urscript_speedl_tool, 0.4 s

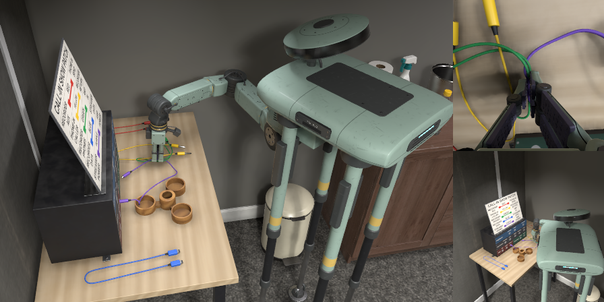R -243 1120 1354, -9 100 -1, 11 0 -99, 3. Base. Camera 1154, 2 62 78, 100 -3 0

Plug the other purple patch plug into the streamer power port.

speedl(in_tool([0.049, 0.006, 0.003, 0.01, 0.00, 0.07]), a=5)
rq_move(255)
set_base([0.000, 0.000, 0.000])
